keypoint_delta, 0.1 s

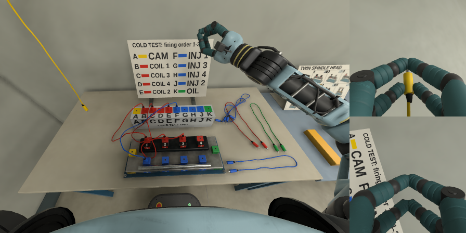R 100 144 459, -63 -10 77, 34 -93 16, 0, tips 19 -4 129, 19 6 130, -19 5 130, -19 -5 130. L -419 -265 429, 16 -73 66, 89 -19 -42, 0, tips 19 5 130, 19 -6 130, -19 -11 131, -19 14 131. Base. Head -2 52. Camera 1415, 0 79 61, 100 0 0

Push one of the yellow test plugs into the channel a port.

R500500500t500526482i500460466m500462466r500538466 L477532502490511517490513515t500490495i500515492m500518491r500481492 B500500500 E500500
